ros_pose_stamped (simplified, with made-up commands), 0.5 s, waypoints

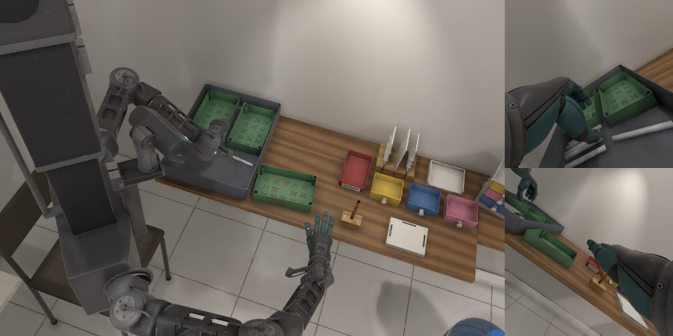R 631 -140 105, 29 37 -88, 51 72 47, 30, tips 56 104 74, 27 144 97, 4 153 102, -18 145 97. L 500 385 119, 22 32 -92, -53 -76 -38, 53, tips 15 -13 125, 21 -82 125, 4 -80 125, -12 -80 122. Base. Camera 63 -747 1500, 28 55 -79, 92 -38 6
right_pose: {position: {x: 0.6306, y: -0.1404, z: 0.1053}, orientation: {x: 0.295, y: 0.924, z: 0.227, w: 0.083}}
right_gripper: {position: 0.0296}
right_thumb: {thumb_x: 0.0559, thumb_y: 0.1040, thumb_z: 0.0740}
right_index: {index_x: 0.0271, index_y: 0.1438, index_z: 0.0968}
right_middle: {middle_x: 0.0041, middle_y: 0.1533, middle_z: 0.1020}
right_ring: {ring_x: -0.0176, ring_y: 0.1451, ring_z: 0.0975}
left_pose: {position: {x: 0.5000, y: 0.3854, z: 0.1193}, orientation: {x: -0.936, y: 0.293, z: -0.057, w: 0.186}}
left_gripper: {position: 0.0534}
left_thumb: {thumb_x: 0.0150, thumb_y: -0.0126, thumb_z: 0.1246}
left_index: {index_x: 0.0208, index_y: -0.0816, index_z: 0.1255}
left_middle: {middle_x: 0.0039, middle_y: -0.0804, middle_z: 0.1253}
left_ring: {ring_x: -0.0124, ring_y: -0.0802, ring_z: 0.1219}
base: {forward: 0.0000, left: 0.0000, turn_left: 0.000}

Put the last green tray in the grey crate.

right_pose: {position: {x: 0.6302, y: -0.1404, z: 0.1052}, orientation: {x: 0.295, y: 0.924, z: 0.227, w: 0.083}}
right_gripper: {position: 0.0294}
right_thumb: {thumb_x: 0.0560, thumb_y: 0.1040, thumb_z: 0.0739}
right_index: {index_x: 0.0273, index_y: 0.1431, index_z: 0.0974}
right_middle: {middle_x: 0.0049, middle_y: 0.1538, middle_z: 0.1019}
right_ring: {ring_x: -0.0177, ring_y: 0.1450, ring_z: 0.0975}
left_pose: {position: {x: 0.5571, y: 0.3344, z: 0.1193}, orientation: {x: -0.931, y: 0.302, z: -0.065, w: 0.197}}
left_gripper: {position: 0.0288}
left_thumb: {thumb_x: 0.0150, thumb_y: -0.0247, thumb_z: 0.1246}
left_index: {index_x: 0.0208, index_y: -0.0675, index_z: 0.1254}
left_middle: {middle_x: 0.0039, middle_y: -0.0677, middle_z: 0.1254}
left_ring: {ring_x: -0.0124, ring_y: -0.0691, ring_z: 0.1219}
base: {forward: -0.0001, left: -0.0001, turn_left: 0.000}
